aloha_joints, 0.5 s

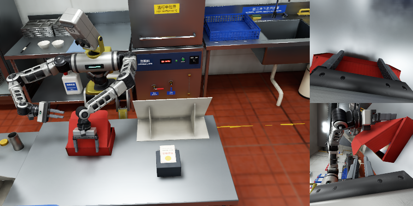R joints 67 70 -74 102 -23 55 -26, 429 -158 973, 5 97 -23, 49 -23 -84, 16. L joints 97 2 -110 59 -90 64 55, 602 -7 863, 35 -3 -94, -7 -100 1, 100. Torso joints 336. Base. Camera 1526 370 1867, -79 0 -61, 3 100 -5
[1.689, 0.037, -1.921, 1.023, -1.575, 1.118, 0.963, 0.91, 1.163, 1.215, -1.294, 1.785, -0.394, 0.961, -0.449, 0.14, 0.336, 0.000, 0.000, 0.000]

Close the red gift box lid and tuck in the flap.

[1.686, 0.032, -1.925, 1.022, -1.573, 1.123, 0.957, 0.91, 1.298, 1.200, -1.286, 1.824, -0.648, 1.039, -0.442, 0.14, 0.335, 0.000, 0.000, 0.000]
